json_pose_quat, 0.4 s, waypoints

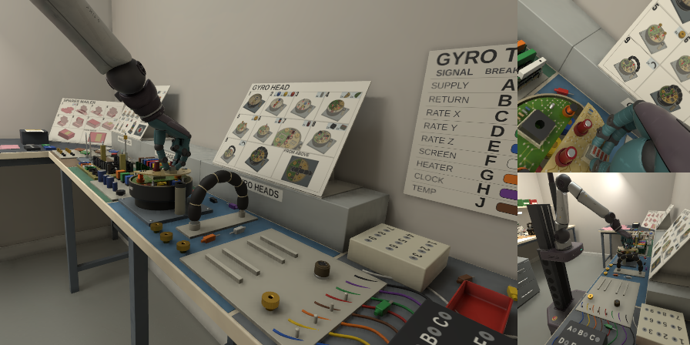R 551 73 926, 0 -1 -100, 100 -2 0, 10, tips 15 34 124, 24 59 125, 6 58 125, -10 43 56, -22 42 51. Base. Camera 165 -587 1081, 72 66 -21, 68 -73 7
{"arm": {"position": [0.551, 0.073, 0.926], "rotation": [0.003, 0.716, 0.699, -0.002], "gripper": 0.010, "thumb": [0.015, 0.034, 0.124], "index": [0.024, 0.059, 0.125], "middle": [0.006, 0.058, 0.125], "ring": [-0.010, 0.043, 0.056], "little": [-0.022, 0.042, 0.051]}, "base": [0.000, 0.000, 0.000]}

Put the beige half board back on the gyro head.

{"arm": {"position": [0.551, 0.075, 0.917], "rotation": [0.002, 0.713, 0.701, 0.000], "gripper": 0.000, "thumb": [0.015, 0.044, 0.121], "index": [0.023, 0.055, 0.124], "middle": [0.006, 0.051, 0.122]}}
